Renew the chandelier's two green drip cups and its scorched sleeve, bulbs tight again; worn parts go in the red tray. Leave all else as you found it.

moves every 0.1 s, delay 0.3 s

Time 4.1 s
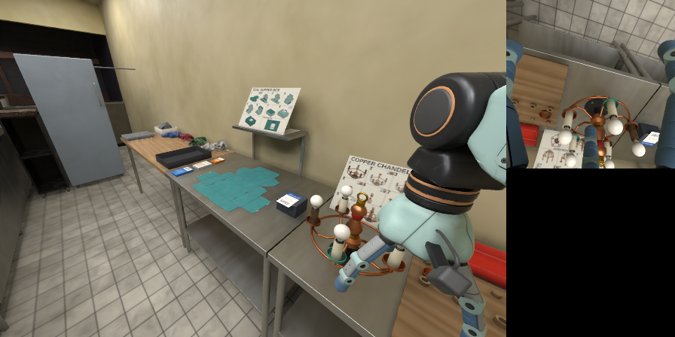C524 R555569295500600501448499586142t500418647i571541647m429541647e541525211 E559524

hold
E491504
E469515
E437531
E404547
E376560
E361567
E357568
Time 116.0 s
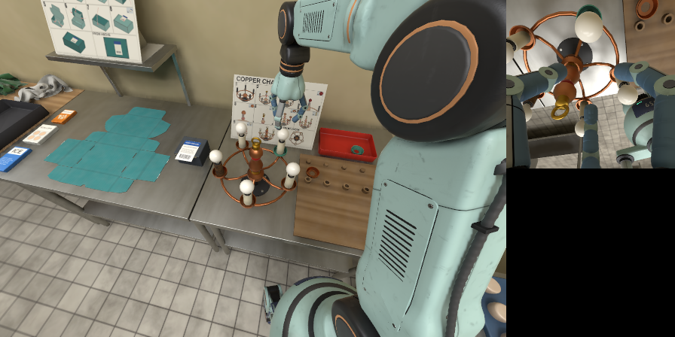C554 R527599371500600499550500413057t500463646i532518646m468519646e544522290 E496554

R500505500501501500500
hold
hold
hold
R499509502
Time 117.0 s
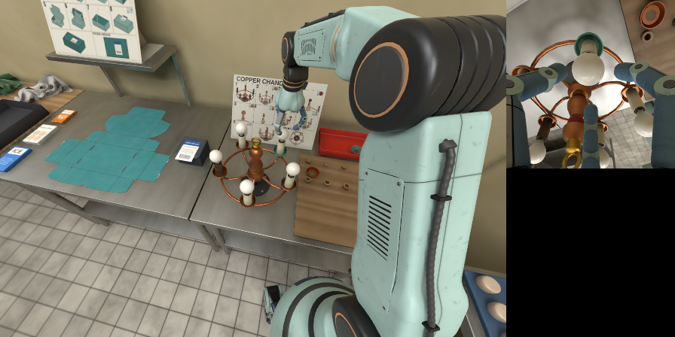C554 R529616377500600500540500408057t500463646i532518646m468519646e543526295 E496554

R500510499t500504500i496498500m503498500
Rt500504500i496498500m503498500
Rt500504500i496498500m503498500
Rt500504500i496498500m503498500
Rt500499500i501500500m503498500
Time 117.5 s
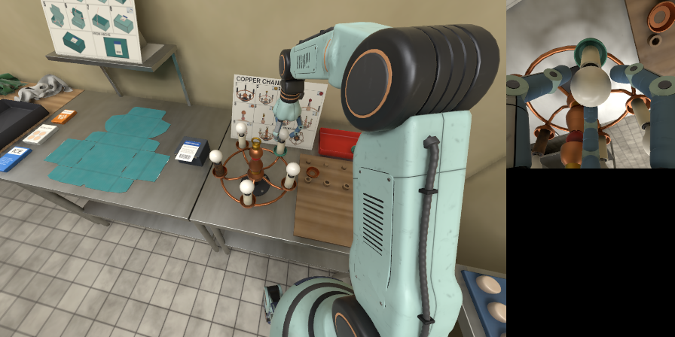C554 R529622377500600500539500408046t500470646i527516646m473516646e543528298 E496554

Ri501500500m503498501
Rt500501500i499499500m499500501
Rt500507498i491495497m506496497
Rt500513496i484491494m514492494
Rt500516494i479488490m519489491
R500499500500496500500
R500499500500477500500m517490492
R500499500500456500500i481488491
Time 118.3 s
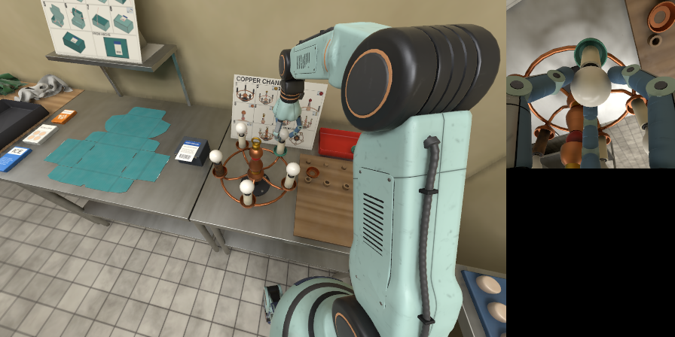C554 R529622377500600500540500408039t500472646i524514646m477513646e543528297 E496554

R500499500500446500500i483486492m519494492
R500498500500445500500i485485492m520495492
R500498500499445500500
R500499500499444500500
R500499501500444501500
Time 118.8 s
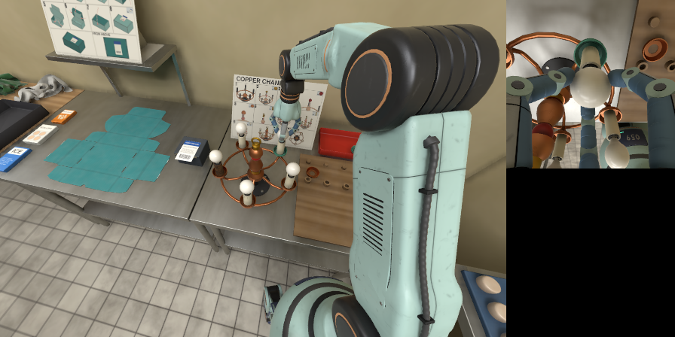C554 R529622377500600500587500450038t500473646i523516646m476511646e543528297 E496554

R500499501500445501500i483486491m519494492
R499499501500445500500
R499499501500444500500
R499499500500444501500
R499499500499444501500
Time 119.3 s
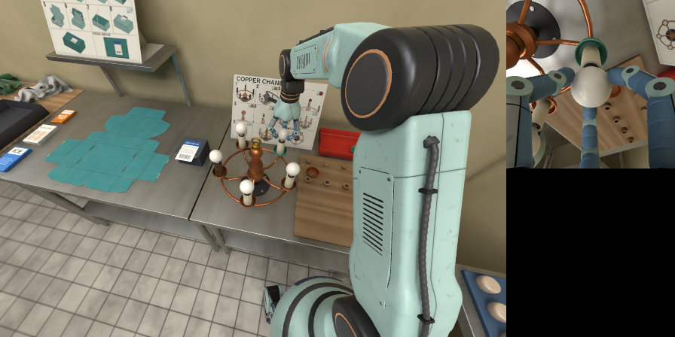C554 R529622377500600500587500549038t500473646i524515646m476512646e543528298 E496554

R499499500499444500500
R499499500500445500500
R499499500500445500500
R499499500499444500500i483485491m519495492
R499499500499444500500
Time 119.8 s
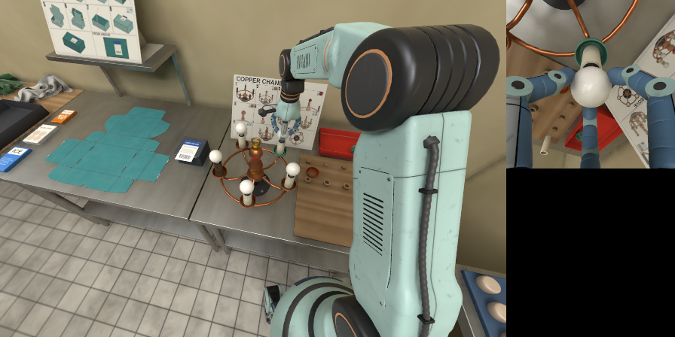C554 R529621377500600500501500600038t500473646i524515646m476513646e543528297 E496554

R499499499499445500500
R499498499500445500500
R499498499500445501500
R499499499499445500500
R499499499499444500500
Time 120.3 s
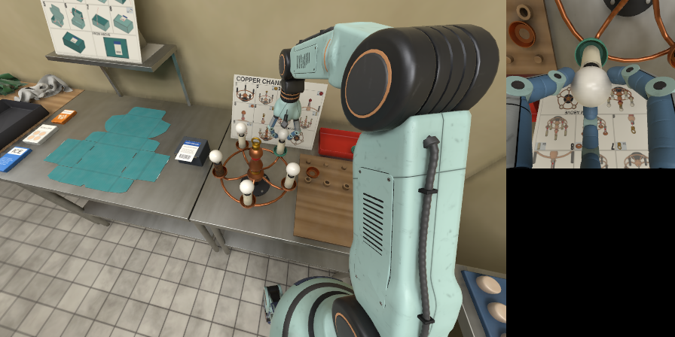C554 R529621378500600500415500552038t500473646i524514646m477513646e543528297 E496554

R499498499500444500500
R500498498500445500500
R500498498500445500500
R500498499499444500500
R501498499499445500500t500515494m517494493
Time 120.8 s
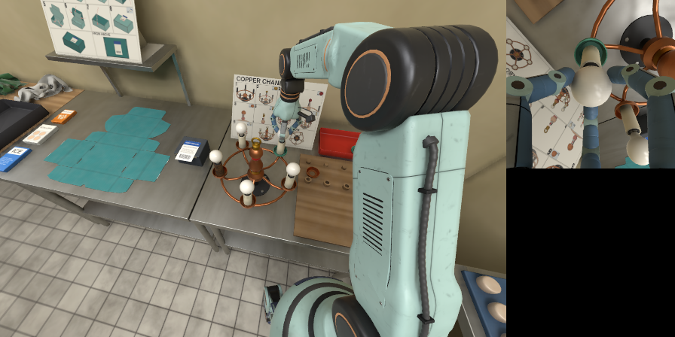C554 R529621378500600500412500453038t500473646i525514646m478513646e543528297 E496554

R501499499500448500500t500511496i486489493m513496495
R501499499500469500500t500504499i495496498m504498499
R501498500500493500500t500499500i501500500m499500500
R501499500500522500500t500497500i503501500m497502500
R501499500501544500500t500496500i503501500
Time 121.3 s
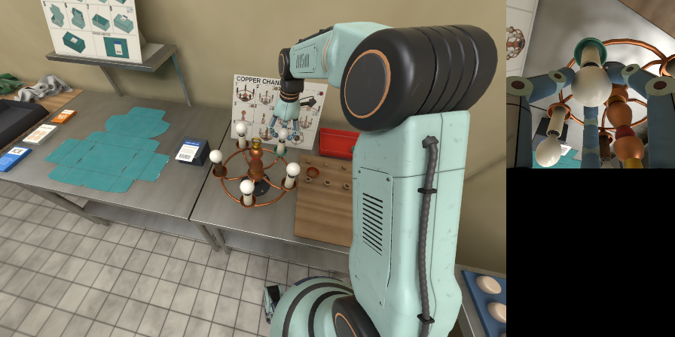C554 R529621377500600500489500401039t500473646i525514647m478513646e543528297 E496554

R501500500501553500500
R500500500500555500500t500499500i501501500m499500500
R500500500500556500500
R500500500500555500500m499500500
R500500500500555500500i500501500m498501500
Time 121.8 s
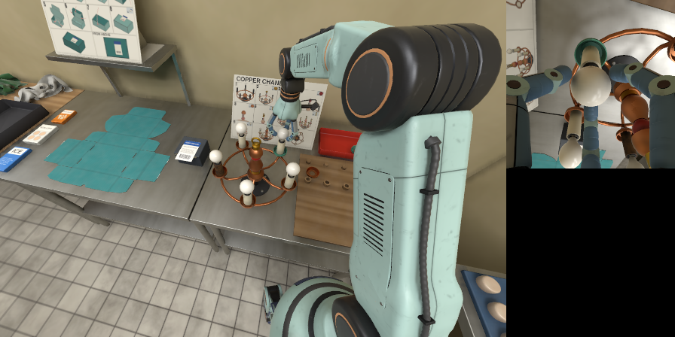C554 R529621378500600500427500432047t500468647i529515647m474515646e543528297 E496554

R500500500500555500500t500499500
R500500500500555499500
R500500500500556499500m499501501
R500500500500555500500
R500500500500554500500
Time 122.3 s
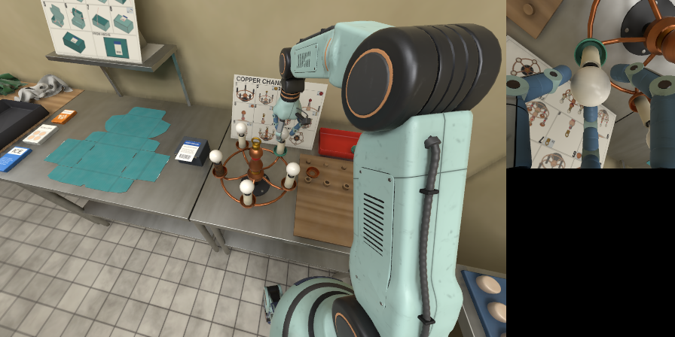C554 R529621377500600500401500517048t500468646i529516647m472516646e543528297 E496554

R500500500500555500500
R500500500501555500500
R500500500501555500500
R500500500500555500500
R500500500500555500500
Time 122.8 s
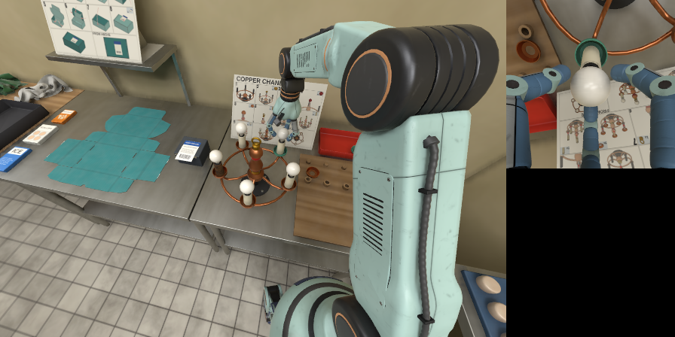C554 R529621377500600500464500593050t500467646i529516647m472517647e543528297 E496554

R500500500500555499500
R500500500500555499500
R500500500501555500500
R500500500501556500500
R500500500500555500500
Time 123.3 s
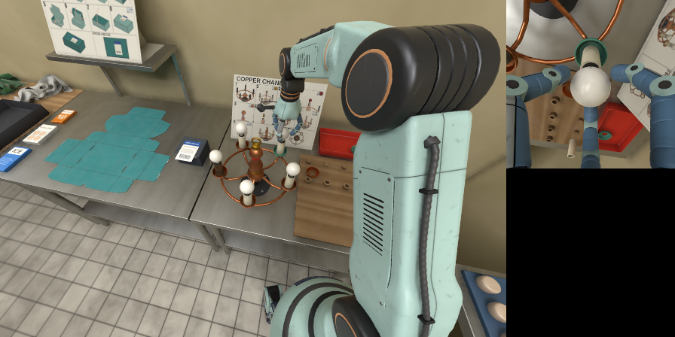C554 R529621377500600500569500572050t500467646i529516647m472517647e543528298 E496554

R500500500500555500500
R500500500501555499500
R500500500501555499500
R500500500500555500500
R500500500500555500500
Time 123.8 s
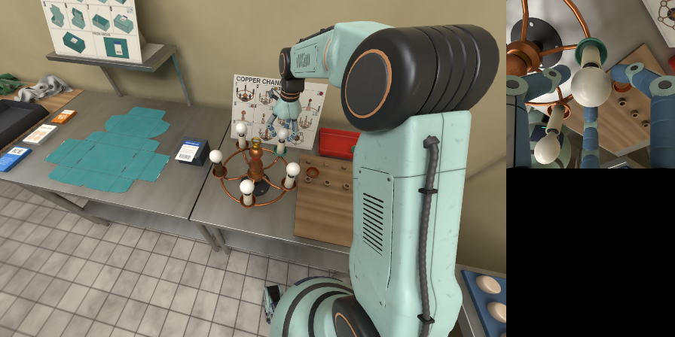C554 R529621377500600500599500487050t500467646i529516647m472517647e543528297 E496554

R500500500500551500500t500505500i495497500m505497500
R500500500500533500500
R500500500500512500500t500505500i495497500m505497500
Rt500499500i499500500m505497500
Rt500505498i492496497m507495497
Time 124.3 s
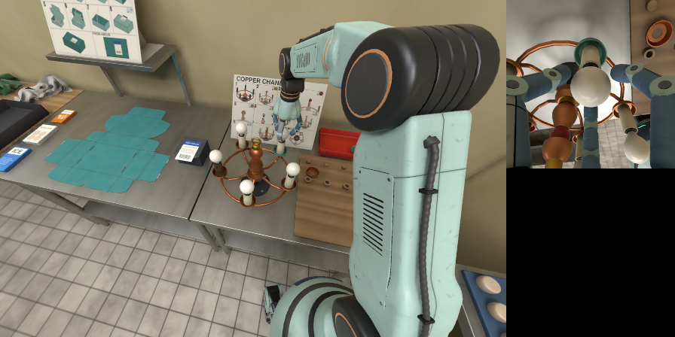C554 R529621377500600500546500411045t500470647i527515647m474516647e543528297 E496554

Rt500511496i485492493m514491493
Rt500515495i481490491m517489491
R500500500500497500500t500516494i480489490m519489490
R500499500500477500500t500515494i480489491
R500499500500456500500
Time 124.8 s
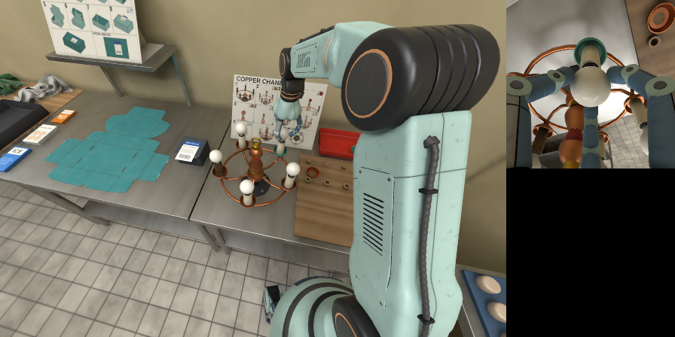C554 R529621377500600500542500409039t500472646i524514646m477514647e543528297 E496554

R500499500500447500500
R500499500500445500500
R500499500500445500500
R500499500500444500500
R500499500499445500500
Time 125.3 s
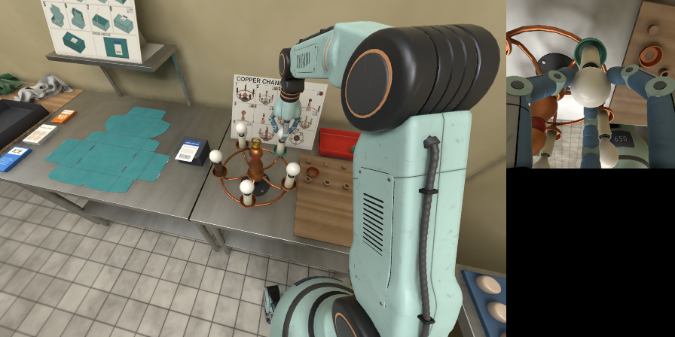C554 R529621377500600500592500460039t500473646i524514646m477514646e543528297 E496554

R500499500499445500500
R500499500500444501500
R500499500500446501500
R500499500499446500500
R500499500499445500500
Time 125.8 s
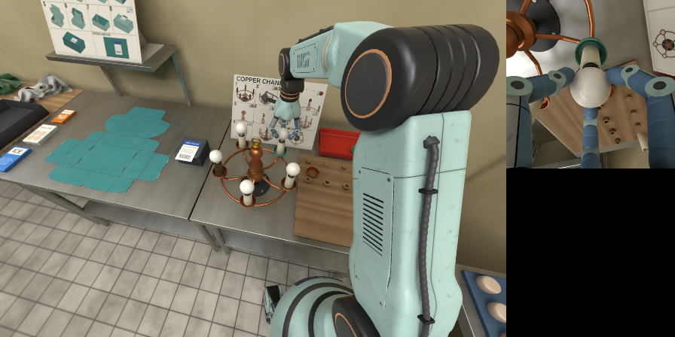C554 R529621377500600500574500567039t500473646i524514646m476514646e543528297 E496554

R500499500500444500500
R500499500500445500500
R500499500500445500500
R500499500499444501500
R500499500499445500500
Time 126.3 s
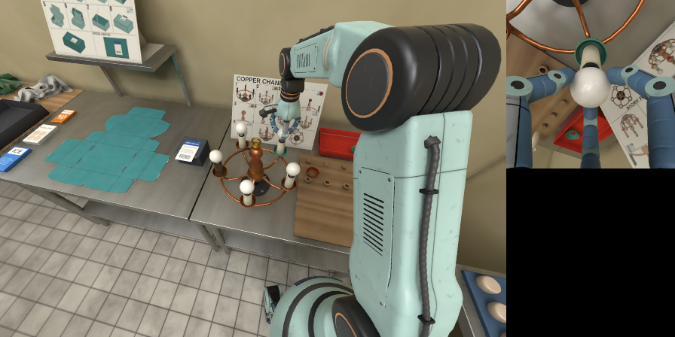C554 R529621377500600500481500598039t500472646i524514646m476514646e543528297 E496554

R500499500500445500500
R500499500500445500500
R500499500500446500500
R500499500500445500500
R500499500499445500500
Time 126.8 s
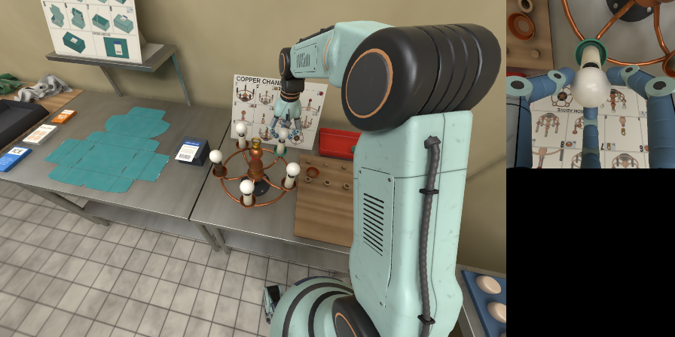C554 R529621377500600500410500543039t500473646i524514646m477514646e543528297 E496554

R500499500499444500500
R500499500500444501500
R500499500500445501500
R500499500500445500500
R500499500500445500500
